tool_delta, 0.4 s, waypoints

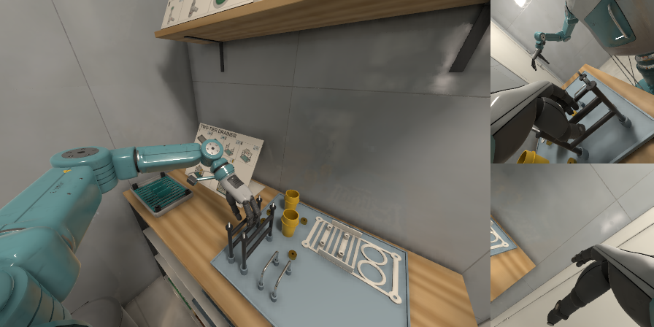R 541 279 45, 27 94 21, 51 -32 80, 96, tips 15 -12 123, 24 105 124, 6 106 125. L -2 383 344, 17 97 -14, -75 23 62, 30, tips 15 -25 124, 24 -69 126, 7 -70 125. Base. Head 34 29. Camera 511, 0 49 87, 100 0 0

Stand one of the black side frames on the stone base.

R500500500t500500500i499500500m500500500 L500500500500500500483t500491500i500511500m500508500 B500500500
